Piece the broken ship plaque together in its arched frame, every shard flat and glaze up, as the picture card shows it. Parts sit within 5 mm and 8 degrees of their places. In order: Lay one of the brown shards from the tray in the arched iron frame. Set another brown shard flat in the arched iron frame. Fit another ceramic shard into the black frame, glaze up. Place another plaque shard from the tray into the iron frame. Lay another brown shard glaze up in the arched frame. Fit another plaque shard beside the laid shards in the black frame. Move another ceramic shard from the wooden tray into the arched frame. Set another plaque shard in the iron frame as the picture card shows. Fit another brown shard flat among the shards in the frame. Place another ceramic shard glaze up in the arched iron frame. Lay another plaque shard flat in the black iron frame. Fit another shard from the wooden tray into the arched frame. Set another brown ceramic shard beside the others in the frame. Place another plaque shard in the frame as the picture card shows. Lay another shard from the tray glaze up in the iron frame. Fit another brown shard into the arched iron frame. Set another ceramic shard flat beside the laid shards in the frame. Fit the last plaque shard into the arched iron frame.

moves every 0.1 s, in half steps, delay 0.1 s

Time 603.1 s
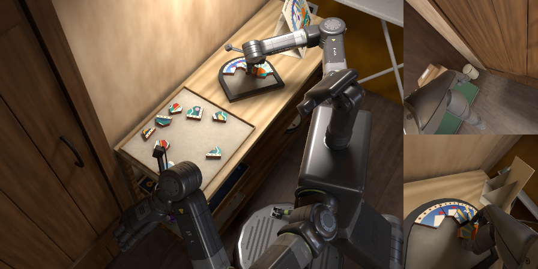C555 R552799544500600500535500594025t514519624i515573625m506545563r490543556l478542551e621740528 L462724334500600500593500536096t515512623i521394624m504394625r487393622l472396602e517719285

R500518500t501508499i502491499
R500520500t500507499i501493499r500500501
R500518500t500506499i500494499m500500501r500499502l501499501e495494503
R501514498t500505499i500495499m500499502l501499502
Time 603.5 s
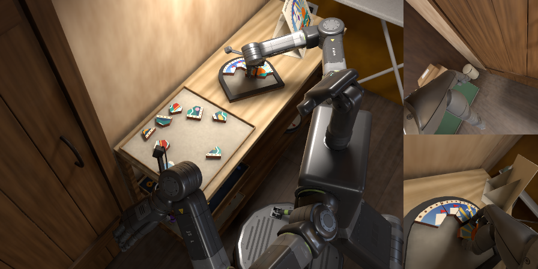C555 R552803544500600500534500594025t514519624i515573626m506545563r490543556l478542551e620740528 L462724334500600500593500536096t515512623i521394624m504394625r487393622l472396602e517719285

R501508498t501504500m500499503r500499502l501499503
R501506498m500499503r500499502
Ri501496500m500500503r500499502
Rr500499502l500500502
